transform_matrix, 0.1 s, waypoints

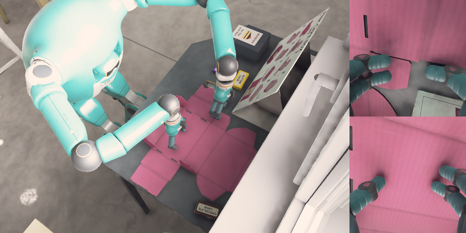R 504 -88 18, 2 1 -100, -25 97 0, 67, tips 0 -40 144, 12 49 145, -12 40 146. L 588 95 10, 1 -22 -98, -3 98 -22, 40, tips 0 29 129, 12 -28 131, -12 -28 131. Base. Camera 916 -529 1185, -35 38 -86, 84 53 -11
right matrix: -0.967 -0.253 0.022 0.504 -0.253 0.967 0.010 -0.088 -0.024 0.004 -1.000 0.018; gripper: 0.067; thumb: 0.000 -0.040 0.144; index: 0.012 0.049 0.145; middle: -0.012 0.040 0.146
left matrix: -0.999 -0.031 0.007 0.588 -0.032 0.975 -0.218 0.095 0.000 -0.218 -0.976 0.010; gripper: 0.040; thumb: 0.000 0.029 0.129; index: 0.012 -0.028 0.131; middle: -0.012 -0.028 0.131
base: 0.000 0.000 0.000

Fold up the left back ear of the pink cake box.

right matrix: -0.965 -0.262 0.011 0.500 -0.262 0.965 0.003 -0.092 -0.012 0.000 -1.000 0.001; gripper: 0.075; thumb: 0.000 -0.046 0.145; index: 0.012 0.048 0.146; middle: -0.012 0.044 0.146
left matrix: -0.999 -0.032 0.007 0.589 -0.033 0.976 -0.216 0.095 0.000 -0.216 -0.976 0.010
base: 0.000 0.000 0.001
